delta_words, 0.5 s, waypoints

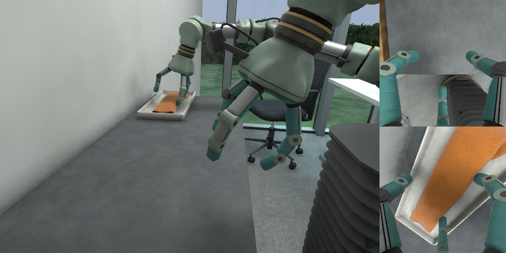R -60 215 894, -30 95 4, 94 31 -13, 115, tips 0 -65 147, 57 33 147, -57 33 147. L 67 149 321, -40 91 6, -31 -20 93, 90, tips 0 53 147, 45 -27 147, -46 -27 147. Base. Camera 1060, 0 36 93, 100 -1 0

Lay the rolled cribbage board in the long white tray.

R right 51 up 59 near 9 tipaway 0t500500500i500499500m500500500 L right 0 tipaway 0 open 1t500500500i500500500m500500500 B500500500
